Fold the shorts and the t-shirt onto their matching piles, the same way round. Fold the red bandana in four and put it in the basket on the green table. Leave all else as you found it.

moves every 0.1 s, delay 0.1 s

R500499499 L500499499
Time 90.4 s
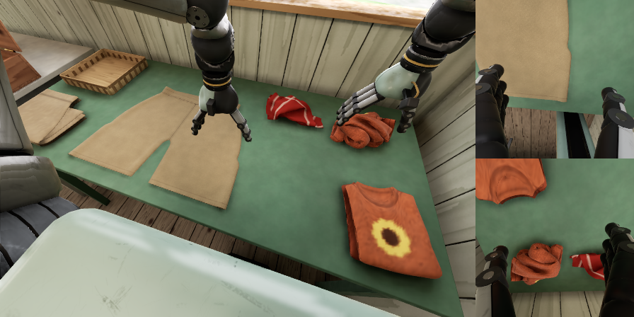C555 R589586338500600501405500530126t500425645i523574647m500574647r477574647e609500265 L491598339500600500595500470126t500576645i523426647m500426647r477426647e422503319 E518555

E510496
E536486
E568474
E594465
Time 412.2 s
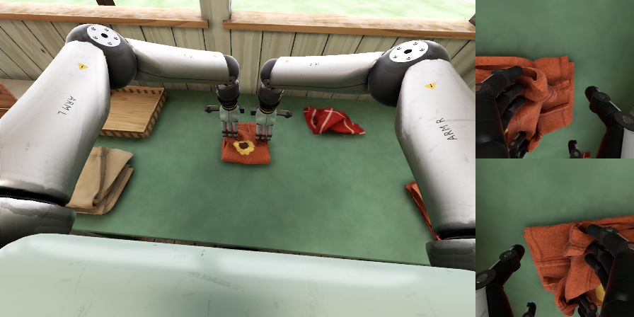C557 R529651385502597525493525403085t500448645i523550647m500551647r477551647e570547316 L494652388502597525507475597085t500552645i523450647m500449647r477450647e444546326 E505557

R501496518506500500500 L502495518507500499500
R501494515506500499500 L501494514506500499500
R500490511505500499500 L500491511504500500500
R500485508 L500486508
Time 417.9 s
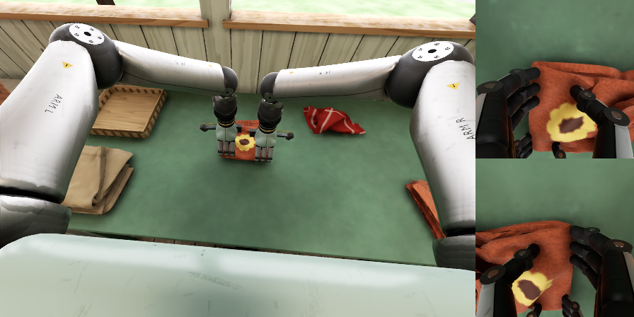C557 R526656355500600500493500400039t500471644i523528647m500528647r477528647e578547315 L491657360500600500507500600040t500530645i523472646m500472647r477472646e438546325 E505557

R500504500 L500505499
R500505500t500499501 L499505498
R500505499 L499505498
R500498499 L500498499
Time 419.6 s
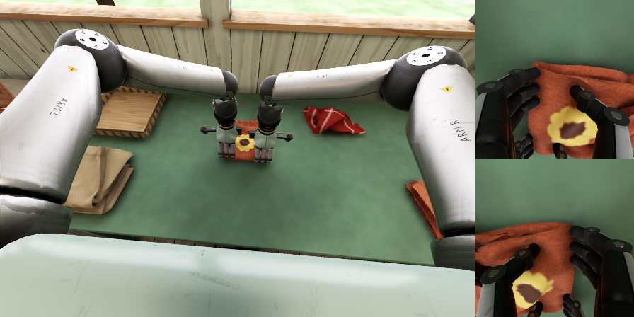C557 R526658355500600501493501400039t500471645i523528647m500528647r477528647e577549315 L491660360500600500507500600040t500530645i523472646m500472647r477472646e438547326 E505557

R501502499 Li500499501
Rt500497501
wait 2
Rt500500501i500498500m500498500r500498500 L500502499t500497500i500502500m500502500r500501501
R500502499t500504500i500495500m500495500r500495500 Lt500494499i500506499m500505500r500504500
Rt500504500 Lr500505500
Rt500505500i500495500m500495500r500495500 Lt500494500i500506500m500505500r500505500
R500503498i500495500m500495500r500495500 L499502499t500495500i500504500m500505500r500505500
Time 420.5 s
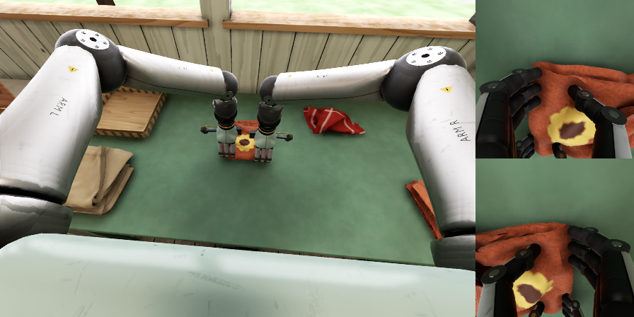C557 R526658356500600501493501400036t500472645i523526647m500525647r477526647e577549315 L491660361500600501507499600035t500527645i523475647m500474647r477474647e438547326 E505557

Rt500504500i500495500m500495500r500495500 Lt500495500i500504500m500505500r500505500
Rt500502500i500495500m500494500r500495500 Lt500494500i500505500m500505500r500505500
Rt500499500i500495500m500494500r500494500 Lt500494500i500505500m500505500r500505500
Ri500495500m500494500r500494500 Lt500494500i500505500m500505500r500505500
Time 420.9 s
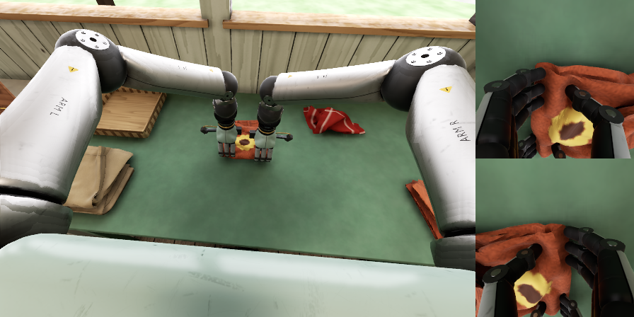C557 R526658356500600501493501400029t500474645i523520647m500521647r477521647e577549315 L491660361500600501507499600026t500523645i523480646m500480647r477479647e438548326 E505557

Ri500494500m500493499r500494500 Lt500499500i500505500m500505500r500506500
Ri500494499m500493499r500494499 Li500505500m500506500r500506500
Ri500494499m500493499r500493499 L500503499i500505500m500506500r500506500
R501502499i500494499m500493499r500494499 Lt500499499i500506499m500506499r500506499
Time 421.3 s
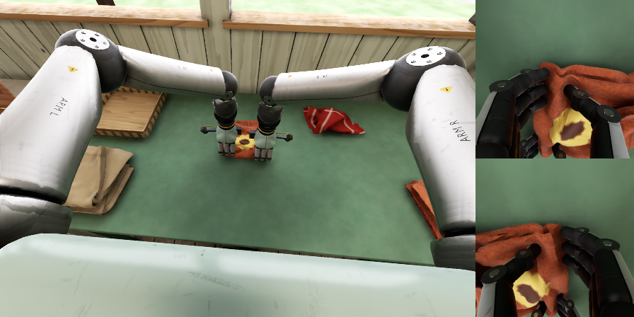C557 R526658356500600501493501400027t500472645i523515647m500516647r477516647e577549316 L491660361500600501507499600020t500522646i523485647m500484647r477484647e438548326 E505557

Rt500500501i500495500m500494499r500494500 L499502499i500506499m500507499r500507499
R500503499i500495500m500494500r500495500 Li500506499m500507499r500507499
R500503499i500496500m500495500r500495500 Li500505500
Ri500495500m500495500r500494500 Lt500499500i500505500m500506500r500506500
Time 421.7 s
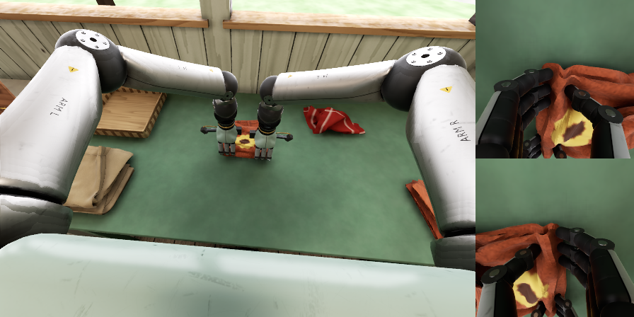C557 R526658356500600501493501400021t500472645i523510647m500510647r477510647e577549315 L491660361500600500507500600016t500523645i523489647m500488647r477489647e438548326 E505557

Ri500495500m500494500r500494500 Li500505500m500506500r500506500
Ri500495500m500494500r500494500 Li500506500m500507500r500506500
Ri500494500m500493499r500493499 Li500507499m500508499r500507499
Rt500506499i500497499m500495498r500496498 Li500507499m500508499r500507499
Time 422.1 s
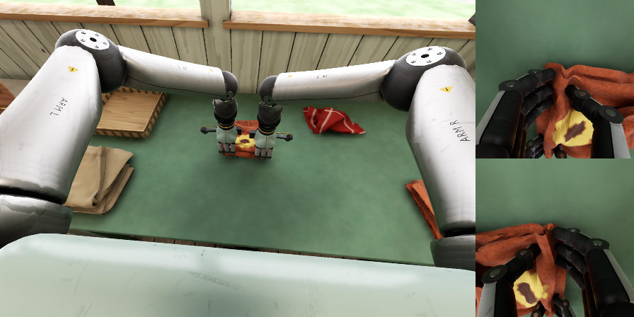C557 R526658356500600501493501400017t500472645i523505647m500506648r477505648e577549316 L491660361500600500507500600014t500524645i523492648m500492648r477493648e438548326 E505557

Rt500518494i500492496m500490495r500491495 Lt500492498i500505498m500506497r500505498
Rt500528489i500487493m500486492r500487493 L500502500t500480493i500509495m500511494r500510495
Rt500530487i500487493m500485492r500486493 Lt500471487i500514493m500516492r500515492
Rt500526489 Lt500470486i500514493m500517492r500515492
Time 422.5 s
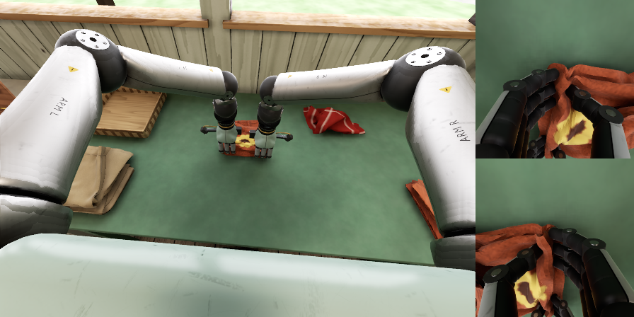C557 R526658356500600501493501400008t500477644i523500645m500502646r477500645e577549316 L491660361500600500507500600010t500523645i523497647m500495647r477498647e438547326 E505557

Li500513493
hold
Lm500517491
hold
L499502499
hold
R500503498
hold
hold
L499503499
hold
L499502499
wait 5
R501498499 L499498500
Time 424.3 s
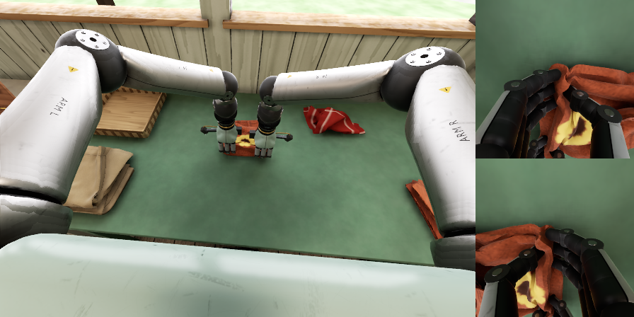C557 R526659356500600501493501400007t500478644i523497644m500503646r477498645e577549315 L491660361500600500507500600007t500520644i523499646m500495647r477500646e438548326 E505557

R501493499 L499492500
R500487500i500492496 L499486501
R500480501m500484492 L500480501
R500475502t500524489 L501475501
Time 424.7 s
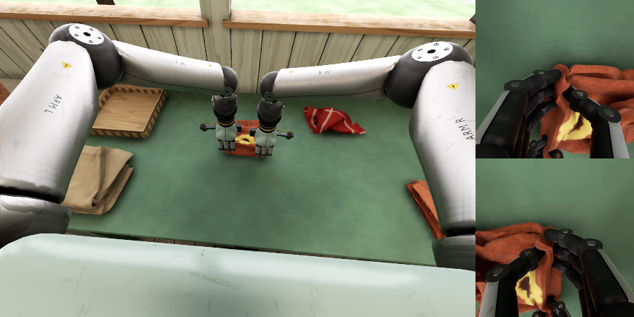C557 R526655355500600500493500400007t500479643i523495643m500504647r477497644e578547315 L491656361500600500507500600007t500519644i523499645m500494647r477500646e438545325 E505557

R501473503t500524489i500493497m500483492r500489495 L500472502
R501472504 L500472504
R500473505 L500472505
R501474506t500524489m500482491r500489494 L500473506
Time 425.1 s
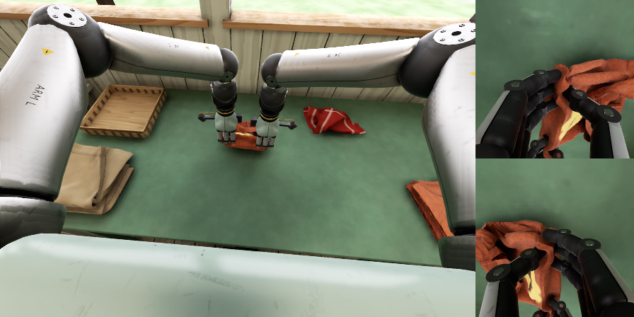C557 R527645357500600500493500400007t500480643i523494643m500504647r477497645e579541314 L491646362500600500507500600007t500519644i523500645m500494647r477501646e436539325 E505557

R500474506 L500474506
R501473506m500481491 L501473506
R501473506 L501474505
R501474505 L500474504
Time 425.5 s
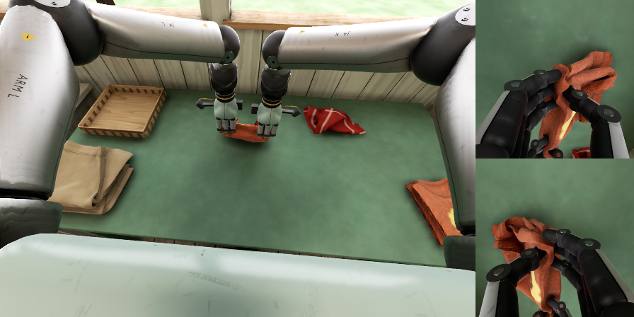C557 R527632361500600500493500400006t500480643i523494643m500504647r477497645e579535313 L492633366500600500507500600007t500519644i523500645m500494647r477501645e437533323 E505557

R500473504 L500473504
R500473502t500524489e494484497 L500472502e506484496
R500472502i500494497e493479495 L500473501
R500473501e492477494 L500473500
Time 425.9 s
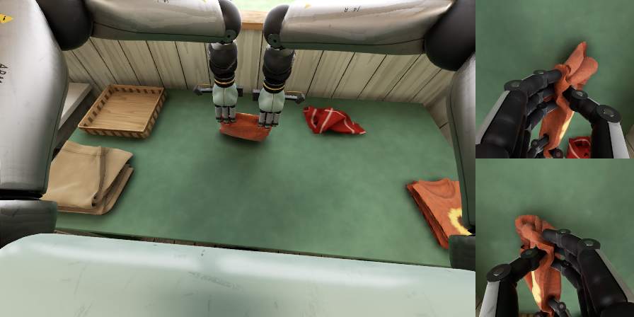C557 R527620362500600500493500400006t500480643i523493643m500504648r477497645e578528311 L492621368500600500507500600007t500519644i523500645m500494647r477501645e437526322 E505557

R500473501 L500473500
R500473500 L500473500e507483494
R501473500e493483494 L500473500e509479492
R501472500e491479493 L500472500
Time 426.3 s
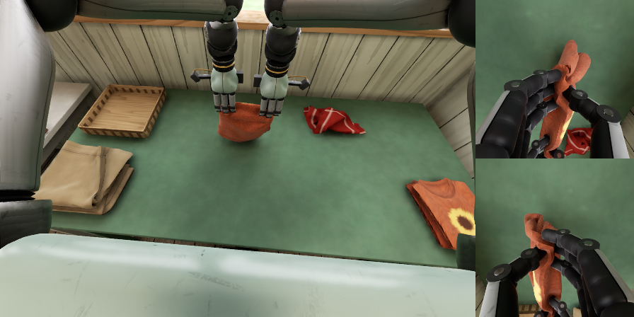C557 R527609363500600500493500400006t500481643i523493643m500504648r477497645e576519309 L492610368500600500507500600007t500519644i523500645m500494647r477501645e438519319 E505557

R500472500500501500500e491482493 L500472499
R500477499 L500477499e508486493
R500480499 L500480499e510484492
R500485499 L500485499
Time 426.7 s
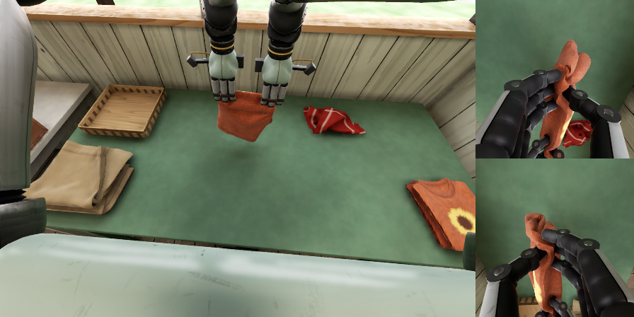C557 R527599364500600500492500400006t500481643i523493643m500504648r477497645e574511306 L492600369500600500507500600007t500519644i523500645m500494647r477501645e440511316 E505557

R501490499e494494497 L500490499
Re495495498 L499495499
L499498498m500518491
hold
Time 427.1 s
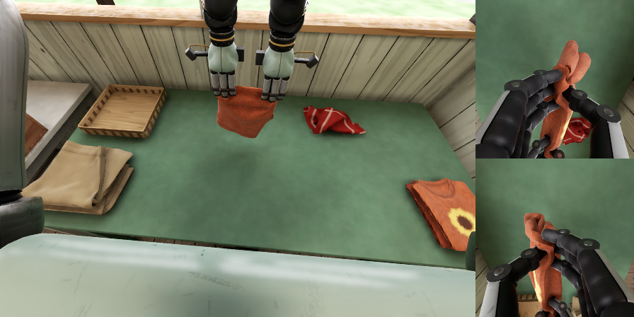C557 R527594364500600500492500400006t500481643i523493643m500504648r477497645e572508304 L492596369500600500507500600007t500518644i523500645m500494647r477503644e441507314 E505557

R500499498
hold
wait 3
R501499498
hold
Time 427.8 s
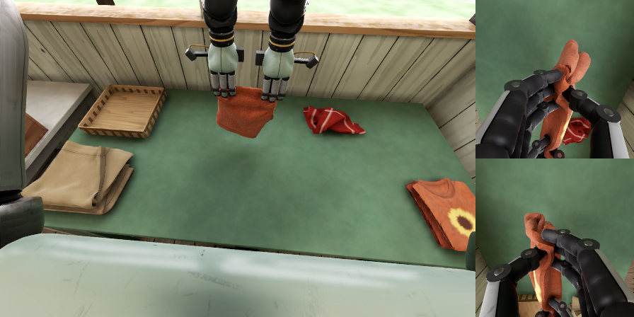C557 R527594364500600500492500400006t500481643i523493643m500504648r477497645e572507304 L492596369500600500507500600007t500518644i523500645m500494647r477503644e441507314 E505557

hold
R500499499
hold
Le507497498
Le509490494
